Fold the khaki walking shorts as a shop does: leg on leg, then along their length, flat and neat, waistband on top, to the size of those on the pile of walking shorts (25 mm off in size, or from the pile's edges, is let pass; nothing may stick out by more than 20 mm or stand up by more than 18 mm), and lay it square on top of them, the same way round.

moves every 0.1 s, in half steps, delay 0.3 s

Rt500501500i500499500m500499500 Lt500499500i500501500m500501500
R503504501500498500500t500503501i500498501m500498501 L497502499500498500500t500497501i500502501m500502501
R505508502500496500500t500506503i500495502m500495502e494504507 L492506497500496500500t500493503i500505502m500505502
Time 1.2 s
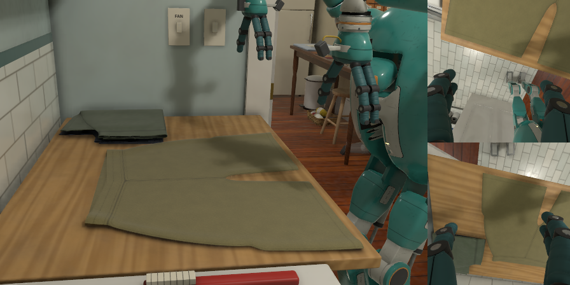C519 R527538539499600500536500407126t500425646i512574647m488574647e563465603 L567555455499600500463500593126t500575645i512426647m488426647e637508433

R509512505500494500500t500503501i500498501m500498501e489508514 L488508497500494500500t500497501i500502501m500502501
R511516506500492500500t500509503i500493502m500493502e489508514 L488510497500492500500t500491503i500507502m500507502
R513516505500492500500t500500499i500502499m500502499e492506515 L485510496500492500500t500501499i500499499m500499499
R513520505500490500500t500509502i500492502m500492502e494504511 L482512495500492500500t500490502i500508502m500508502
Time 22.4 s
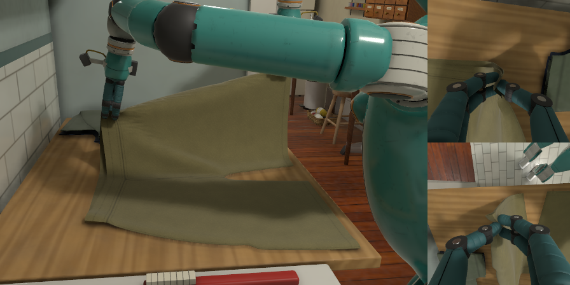C519 R545546518499600510513510401000t500496641i512506644m488507645e610468545 L441570490478597508487489599000t500505641i512493644m488492644e489517421

R492500517500498500500 L494500507500496500500 B491508493
R492500515500496500500 L494498505 B492508494
R492500517 L494500507500498500500 B492508494
R492500515500498500500 L495500509500498500500 B493507494
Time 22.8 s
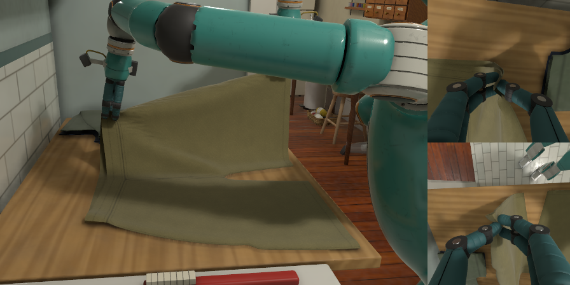C519 R545546518498599510512510401000t500496641i512506644m488507645e612469541 L441570490478597508488490599000t500505641i512493644m488492644e490518421

R493498512 L494500505 B494506495
R494498511500498500500 L496498506499498503500 B494505496
R494500511 L496500506 B495505496
R497500508 L497500504500498500500 B496504496
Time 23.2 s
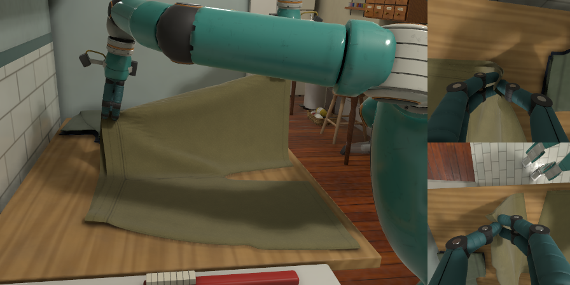C519 R545546518499599510513510401000t500496641i512506644m488507645e614471537 L441570490479597508487490599000t500505641i512493644m488492644e490518421

R496500506500498500500 L496500502 B496503497
R496500506 B497502498
R500500504 L499498503 B498502499
hold
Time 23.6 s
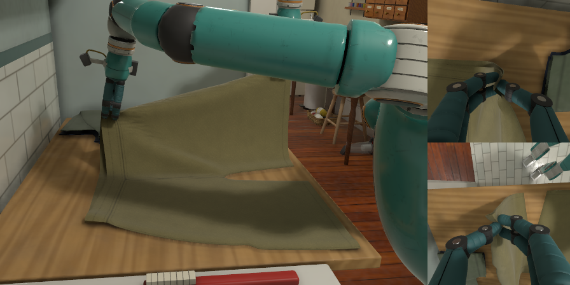C519 R545546518499599510512510401000t500496641i512506644m488507645e615472535 L441570490478597507487490599000t500505641i512493644m488492644e491518422

L498502501
hold
hold
hold
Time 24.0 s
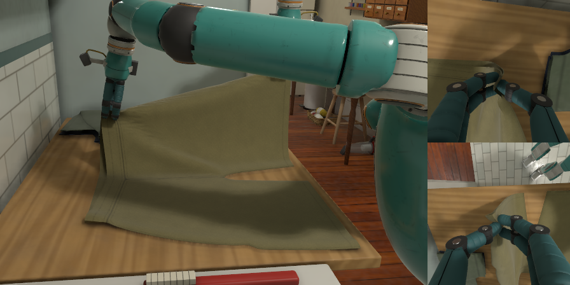C519 R545546518499600510513510401000t500496641i512506644m488507645e616472534 L441570490478597507488490599000t500505641i512493644m488492644e491518422

hold
hold
hold
R500492491
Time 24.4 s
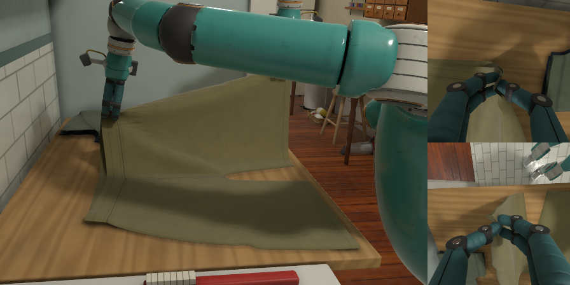C519 R545546518499600510513510401000t500496641i512506644m488507645e616472534 L441570490478597507488490599000t500505641i512493644m488492644e491518422

R501484479503500501500
R502482475
R502482475502500499500
R502482475502500499500
R502480475503500501500
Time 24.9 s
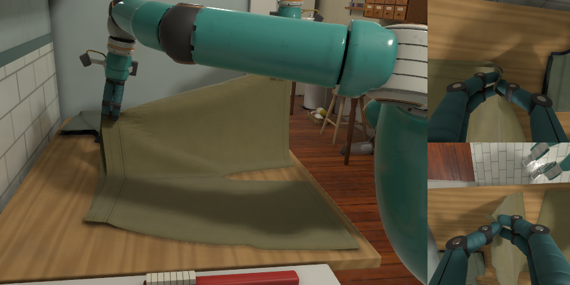C519 R545545516498599510513511401000t500496641i512506644m488507645e616471533 L441570490478597507488490599000t500505641i512493644m488492644e491518422

R502480475503500501500
R502482477
R500490487502500499500
hold
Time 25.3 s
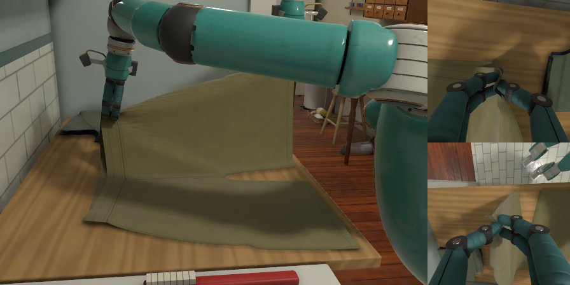C519 R546541511498599512513512402000t500496641i512506644m488507645e615468530 L441570490478597507488490599000t500505641i512493644m488492644e491518422

R500500500
hold
hold
B498502500
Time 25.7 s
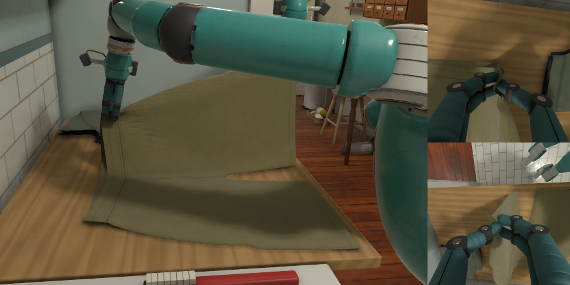C519 R546538507498599514513514402000t500496641i512506644m488507645e615467527 L441570490478597507488490599000t500505641i512493644m488492644e491518422

B492507499
B483514498
B475521496
B468527496
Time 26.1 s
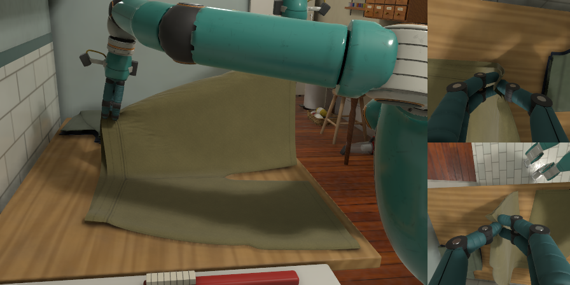C519 R546538507498599514513514402000t500496641i512506644m488507645e615467527 L441570490478597507488490599000t500505641i512493644m488492644e491518421

B463530495
B461532495
B461533495
B462532495
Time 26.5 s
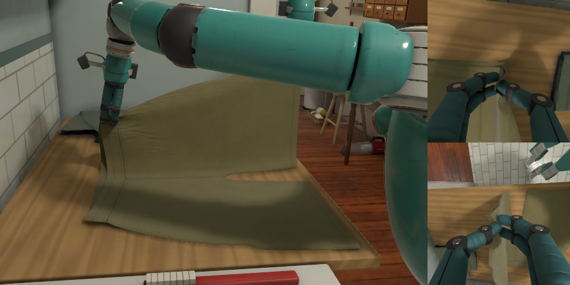C519 R548539498498599513512513402000t500496641i512506644m488507645e617467514 L442570481478597507488490599000t500505641i512493644m488492644e492518410

B467527495
B473523496
B480516497
B488509499
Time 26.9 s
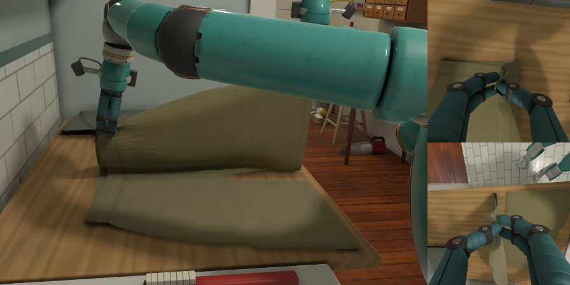C519 R551538473499599514510514401000t500496641i512506644m488507645e620467492 L446570459478597508490490599000t500505641i512493644m488492644e494518389

hold
hold
hold
hold
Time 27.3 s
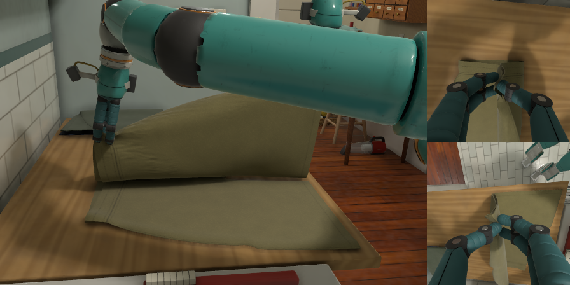C519 R553538462499599514509514401000t500496641i512506644m488507645e622467480 L447570448478597508491490599000t500505641i512493644m488492644e495518378

hold
hold
hold
hold
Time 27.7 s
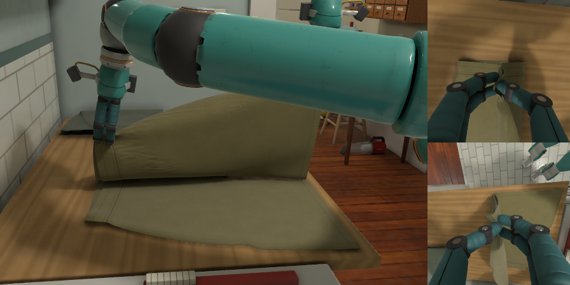C519 R553539463499599514509514401000t500496641i512506644m488507645e622467480 L447570449478597508491490599000t500505641i512493644m488492644e495518379

L500500500
hold
hold
hold
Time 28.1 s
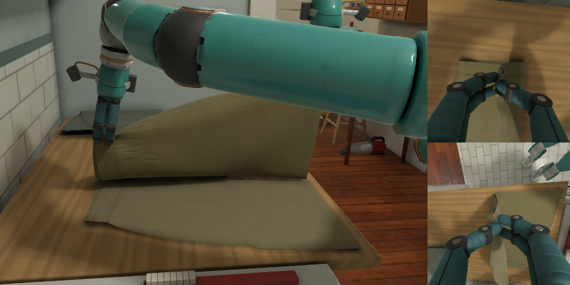C519 R553538462499599514509514401000t500496641i512506644m488507645e622467480 L447570449478597508491490599000t500505641i512493644m488492644e495518378

hold
hold
hold
hold
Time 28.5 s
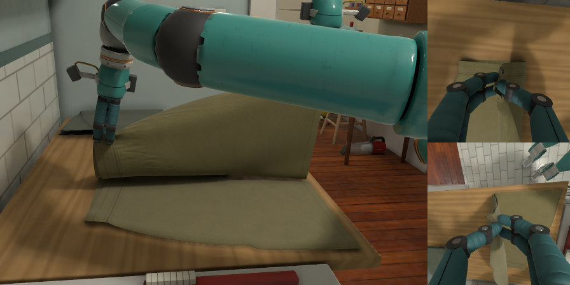C519 R553538462499599514509514401000t500496641i512506644m488507645e622467480 L447570448478597508491490599000t500505641i512493644m488492644e495518378

hold
hold
hold
hold
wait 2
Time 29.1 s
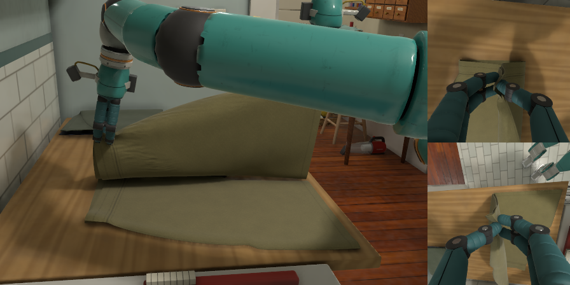C519 R553538462499599514509514401000t500496641i512506644m488507645e622467480 L447570448478597508491490599000t500505641i512493644m488492644e495518378

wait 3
R502504490 L500502496502500499500
R503508479503500501500 L501506493
R503512470504498500500 L499508489504498500500
R503514468 L499508489504498500500
R504520465503498501500 L500512487504498498500
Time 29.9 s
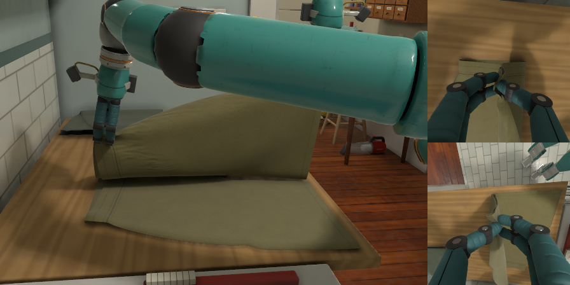C519 R553539461499599514509514401000t500496641i512506644m488507645e622467480 L447570448479597509491489599000t500505641i512493644m488493644e495518378

R505522464504498500500 L502514486505498497500
R507524459504498500500 L501514484506500499500
R505526458505498502500 L499514483506500499500
R505530458507498501500 L500516485505498497500
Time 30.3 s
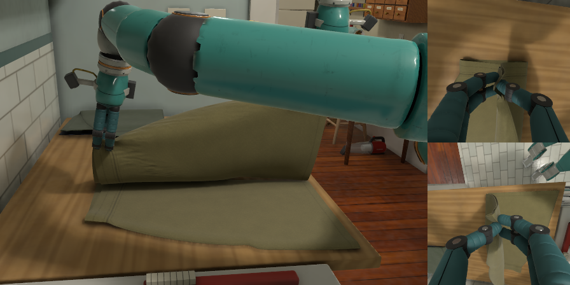C519 R554543454498599517511517402000t500496641i512506644m488507645e620466477 L447572445479597511489486599000t500505641i512493644m488493644e493519373

R506534457506498499500 L500516485507498497500
R507538459504498500500 L500520485508498498500
R505540458504500500500 L500520485508498498500
R505544458504500500500 L501520484507500497500
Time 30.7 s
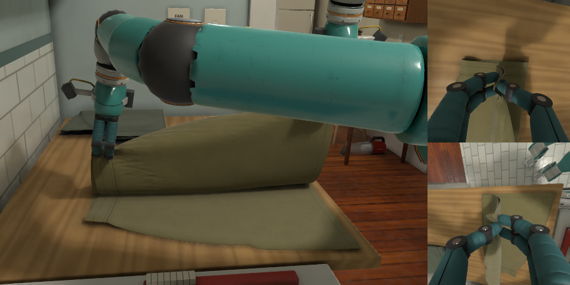C519 R555549445497598522512522403000t500496641i512506645m488507645e615464471 L448576442480597516488482598000t500505641i512493644m488493644e492521367

R506548460505500502500 L500520485507502497500
R506552462505500502500 L500522485508502498500
R506554462504500500500 L500520485508500498500
R505556464504500500500 L500522485507500497500
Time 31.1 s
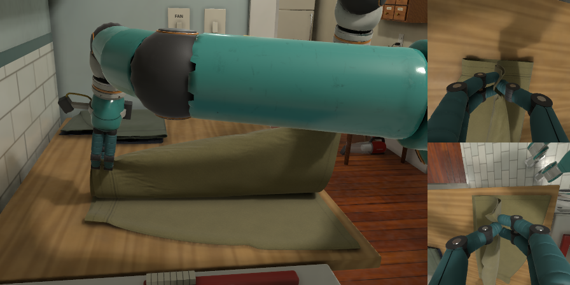C519 R556559436497597525513525404000t500496641i512506645m488507645e608465464 L448580439481596521488476596000t500505641i512493644m488493644e491523360

R503554470504500500500 L499524487507500497500
R504552471505500502500 L499524489507502497500
R503552474505500502500 L499522489505502497500
R504550476504500500500 L500520491505502497500
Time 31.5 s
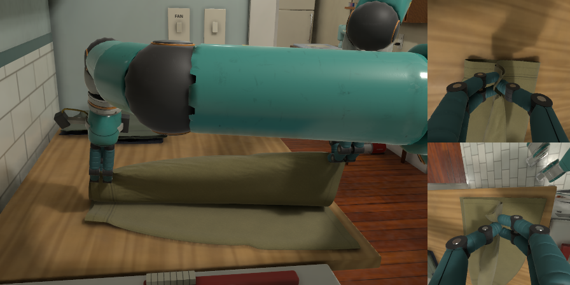C519 R557571428496596529512529405000t500496641i512506645m488507645e601468455 L448585436483595527488471595000t500505641i512493644m488493644e490525354

R503548479504500500500 L500520491505500497500
R502546481504500500500 L500520491505500497500
R501542484 L499518494505502497500
R502538486503500501500 L499516494505502497500
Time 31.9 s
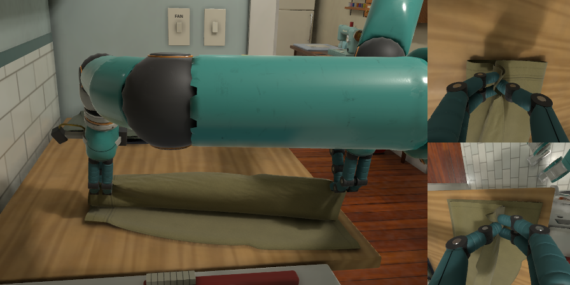C519 R558582423496594533512533406000t500496641i512506645m488507645e594473446 L448590434485594531488467594000t500505641i512493644m488493644e490528350

R501536488 L500516496
R502532490503500501500 L500512496504500498500
R503526492503500501500 L499512498
R501514497 L499506498502500499500
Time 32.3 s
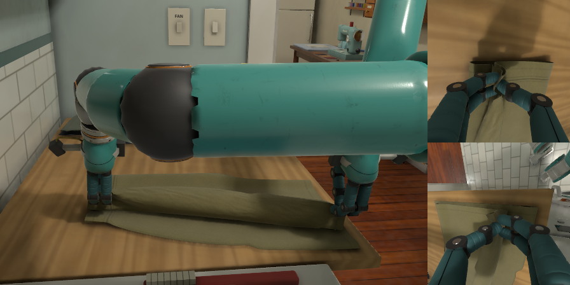C519 R558591419496593536512536407000t500496641i512506645m488507645e588479439 L448594432487593535488464593000t500505641i512493644m488493644e490530347

R500504500 L500502500
hold
hold
hold
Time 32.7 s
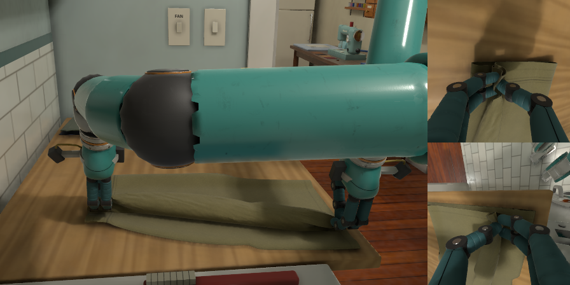C519 R558595418495593537512537408000t500496641i512506645m488507645e586482435 L448595432488592536488462592000t500505641i512493644m488493644e490531346

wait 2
R500488504 L499496503
R498474510497500499500 L500490504498500501500
R498464514 L500486504496500502500
R500462518496500500500 L501484506495500503500
R498456519496500500500 L499482507495498504500
R495452522495500498500 L500482509495498504500
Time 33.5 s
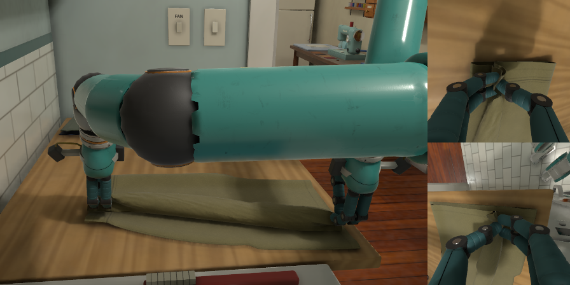C519 R558593419495593536512536408000t500496641i512506645m488507645e587481438 L448594432488593536488463592000t500505641i512493644m488493644e490530347

R495448527495500498500e530470537 L500480509495498504500
R497446530495500498500 L500480509495498503500
R496442535496500500500 L499476512495498504500
R495442537496500500500 L499476512495498504500
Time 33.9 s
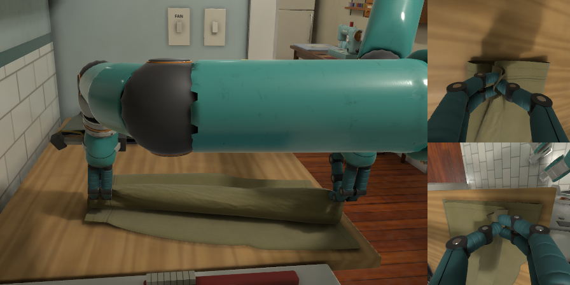C519 R558584422495594533512534407000t500496641i512506645m488507645e592475445 L448591433485593533488466593000t500505641i512493644m488493644e490528349

R493438541495500498500 L500474513495500504500
R492436544495500498500 L500474513493498503500
R493436547494500501500 L500474515494498505500
R493434552494500501500 L501474517494498505500
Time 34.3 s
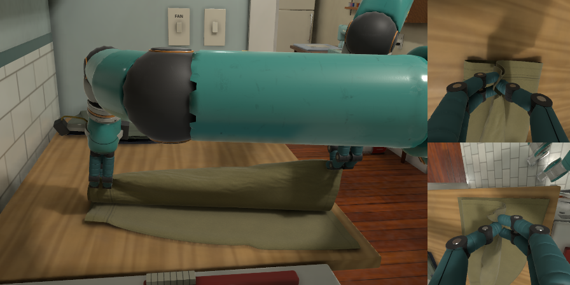C519 R557571430496596529512529405000t500496641i512506644m488507645e600469455 L448586436482594529488469594000t500505641i512493644m488493644e490526352

R492436554495500498500 L501474517494500505500
R490442555495500498500 L500474518494500505500
R491450557496500500500 L500476518494498505500
R491456557496500500500 L500476518494498505500
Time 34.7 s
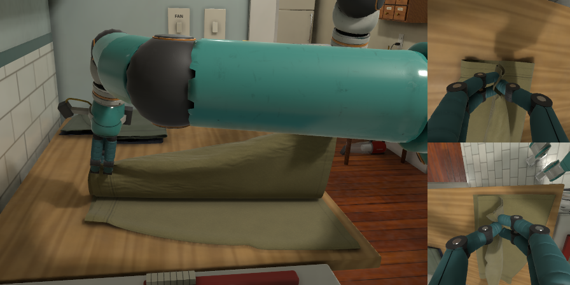C519 R555559439496597525513525404000t500496641i512506644m488507645e610465466 L448581438479595525488473595000t500505641i512493644m488493644e490524357

R492460559495500498500 L501478517495498504500
R492466559495500498500 L502480519495498504500
R491470557494500501500 L500482520494500505500
R490474555494502501500 L500482520495500504500
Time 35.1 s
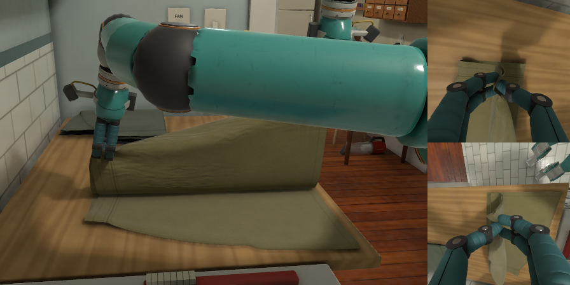C519 R553546451497598521513521403000t500496641i512506644m488507645e617465474 L448575442475595520488477596000t500505641i512493644m488493644e491521363

R492478554496500500500 L500486518495500503500
R493480552496500500500 L500486518495500503500
R493484547 L501488517497498504500
R494486543497500499500 L500488515497498504500
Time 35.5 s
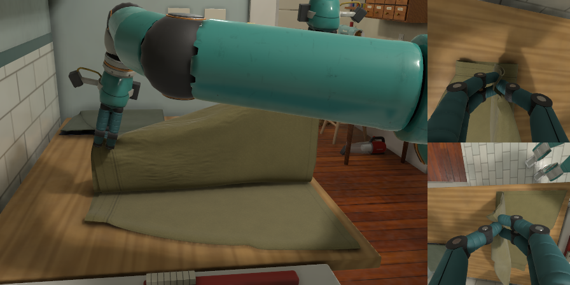C519 R552539464498599516513516402000t500496641i512506644m488507645e622468481 L448571446472595516488480597000t500505641i512493644m488493644e492519369

R495490537497500499500 L499492512497500504500
R495492531 L501494511
R498496519498500501500 L501496506498500501500
hold
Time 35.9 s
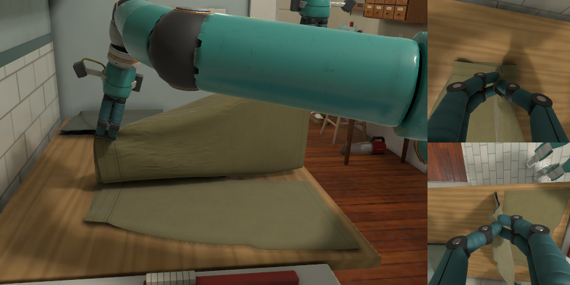C519 R550535476499599512513512402000t500496641i512506644m488507645e623470485 L448568450470595512487483598000t500505641i512493644m488493644e494518375

R500500500
hold
hold
hold
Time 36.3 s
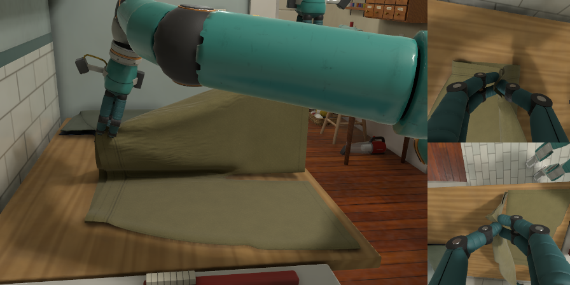C519 R549534480499599510513510401000t500496641i512506644m488507645e624471486 L448567452469594511488484598000t500505641i512493644m488493644e495518377

hold
hold
hold
hold
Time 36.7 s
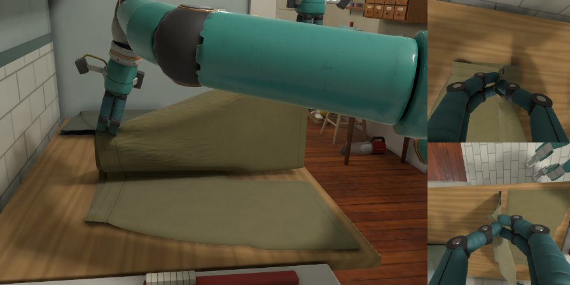C519 R549534480499599510513511401000t500496641i512506644m488507645e624471486 L448567452469594511487484598000t500505641i512493644m488493644e494518377

hold
hold
hold
hold
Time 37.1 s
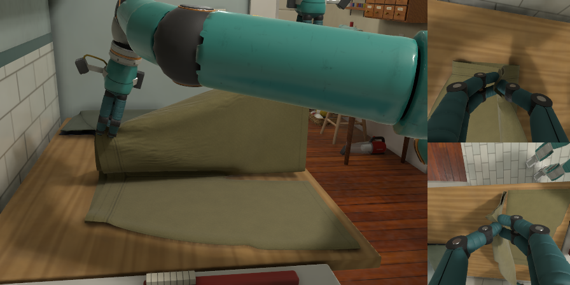C519 R549534480499599510513511401000t500496641i512506644m488507645e624471486 L448567452469594511487484598000t500505641i512493644m488493644e495518377

hold
hold
hold
hold
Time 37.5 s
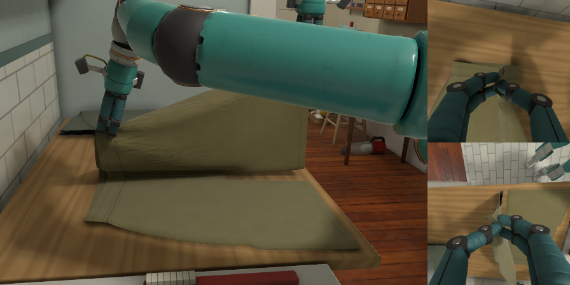C519 R549534480499599510513511401000t500496641i512506644m488507645e624471486 L448567452469594511487484598000t500505641i512493644m488493644e494518377

hold
hold
hold
hold
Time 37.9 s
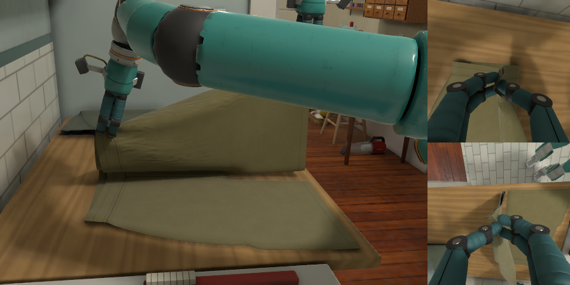C519 R549534480499599510513511401000t500496641i512506644m488507645e624471486 L448567452469594511487484598000t500505641i512493644m488493644e494518377

hold
hold
hold
hold
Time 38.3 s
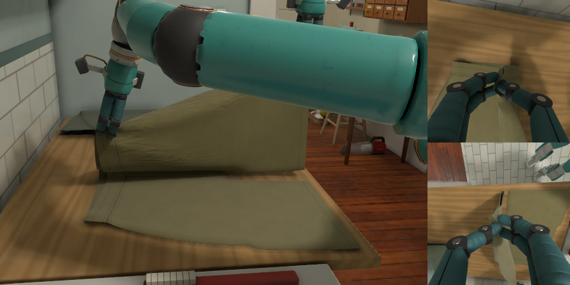C519 R549534480499599510513511401000t500496641i512506644m488507645e624471486 L448567452469594511487484598000t500505641i512493644m488493644e495518377

hold
hold
hold
R501512497 L500502496502500499500
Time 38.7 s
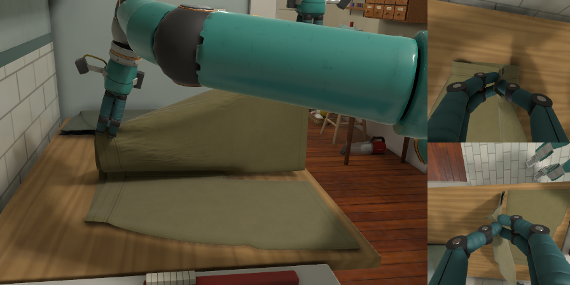C519 R549534480499599510513511401000t500496641i512506644m488507645e624471486 L448567452469594511487484598000t500505641i512493644m488493644e495518377

R502526495 L498504492
R504528489e497500499 L499508489504500498500
R505522482503500501500 L499508489503502496500
R507518468504500500500 L498508486503502496500
R508520461506500499500 L500512485505500496500
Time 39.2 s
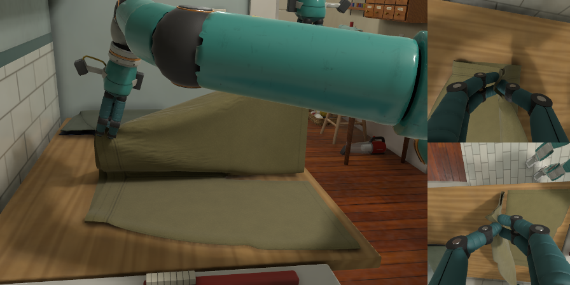C519 R549537480499599510513510401000t500496641i512506644m488507645e623472487 L447568451470595512487484598000t500505641i512493644m488493644e494518376

R508518456507500501500 L500514485505500497500
R507516455505500502500 L499512483505500497500
R508518452504500500500 L501514484505502496500
R509520449504500500500 L500514485505502496500
